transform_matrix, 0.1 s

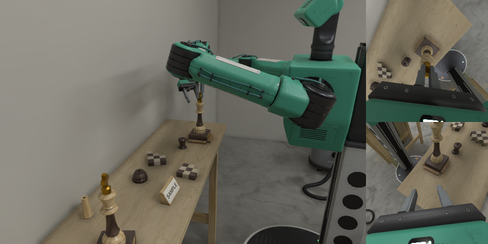R 637 -215 146, -53 47 -70, 67 74 0, 50. L 536 -46 221, 0 0 -100, -82 -57 0, 10. Camera 105 1088 553, 39 -85 -36, -91 -41 -2
right matrix: -0.521 0.671 -0.528 0.637 0.474 0.742 0.475 -0.215 0.710 -0.003 -0.704 0.146; gripper: 0.050
left matrix: 0.566 -0.824 0.004 0.536 -0.824 -0.566 -0.002 -0.046 0.004 -0.002 -1.000 0.221; gripper: 0.010

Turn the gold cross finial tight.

right matrix: -0.521 0.671 -0.528 0.636 0.475 0.742 0.474 -0.215 0.710 -0.004 -0.705 0.146
left matrix: 0.087 -0.996 0.008 0.536 -0.996 -0.087 0.005 -0.046 -0.004 -0.008 -1.000 0.221; gripper: 0.000
